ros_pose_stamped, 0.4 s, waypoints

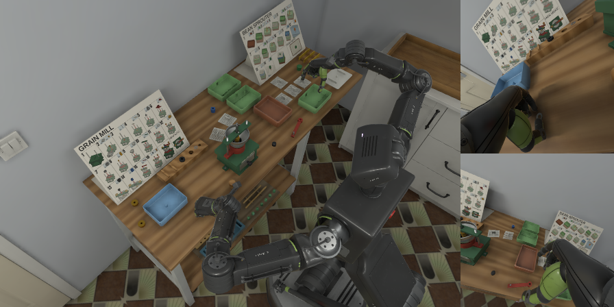R 439 -310 321, 4 25 -97, 98 -17 -1, 53, tips 15 0 125, 15 92 125, 7 44 74, -10 40 66, -21 39 60. L 485 282 -1, 6 1 -100, -97 -25 -6, 7, tips 18 -31 106, 18 -63 108, 6 -43 74, -10 -40 66, -21 -39 59. Base. Camera -21 680 1287, 40 -43 -81, -75 -67 -1
right_pose: {position: {x: 0.4388, y: -0.3096, z: 0.3206}, orientation: {x: -0.760, y: -0.637, z: -0.097, w: 0.086}}
right_gripper: {position: 0.0526}
right_thumb: {thumb_x: 0.0152, thumb_y: 0.0004, thumb_z: 0.1245}
right_index: {index_x: 0.0152, index_y: 0.0924, index_z: 0.1252}
right_middle: {middle_x: 0.0065, middle_y: 0.0436, middle_z: 0.0744}
right_ring: {ring_x: -0.0097, ring_y: 0.0402, ring_z: 0.0658}
right_little: {little_x: -0.0212, little_y: 0.0393, little_z: 0.0598}
left_pose: {position: {x: 0.4845, y: 0.2819, z: -0.0010}, orientation: {x: -0.790, y: 0.612, z: -0.019, w: 0.024}}
left_gripper: {position: 0.0069}
left_thumb: {thumb_x: 0.0176, thumb_y: -0.0312, thumb_z: 0.1065}
left_index: {index_x: 0.0178, index_y: -0.0630, index_z: 0.1082}
left_middle: {middle_x: 0.0060, middle_y: -0.0431, middle_z: 0.0742}
left_ring: {ring_x: -0.0098, ring_y: -0.0404, ring_z: 0.0658}
left_little: {little_x: -0.0213, little_y: -0.0394, little_z: 0.0594}
base: {forward: 0.0000, left: 0.0000, turn_left: 0.000}

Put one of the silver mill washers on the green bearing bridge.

right_pose: {position: {x: 0.4385, y: -0.3098, z: 0.3200}, orientation: {x: -0.761, y: -0.636, z: -0.096, w: 0.086}}
right_gripper: {position: 0.0527}
right_thumb: {thumb_x: 0.0151, thumb_y: -0.0003, thumb_z: 0.1245}
right_index: {index_x: 0.0152, index_y: 0.0923, index_z: 0.1252}
right_middle: {middle_x: 0.0066, middle_y: 0.0436, middle_z: 0.0751}
right_ring: {ring_x: -0.0097, ring_y: 0.0403, ring_z: 0.0657}
right_little: {little_x: -0.0211, little_y: 0.0393, little_z: 0.0598}
left_pose: {position: {x: 0.4834, y: 0.2816, z: -0.0021}, orientation: {x: -0.793, y: 0.609, z: -0.019, w: 0.024}}
left_thumb: {thumb_x: 0.0174, thumb_y: -0.0311, thumb_z: 0.1065}
left_index: {index_x: 0.0177, index_y: -0.0631, index_z: 0.1082}
left_middle: {middle_x: 0.0060, middle_y: -0.0432, middle_z: 0.0744}
left_ring: {ring_x: -0.0098, ring_y: -0.0404, ring_z: 0.0659}
left_little: {little_x: -0.0210, little_y: -0.0394, little_z: 0.0594}
base: {forward: 0.0001, left: 0.0001, turn_left: 0.000}
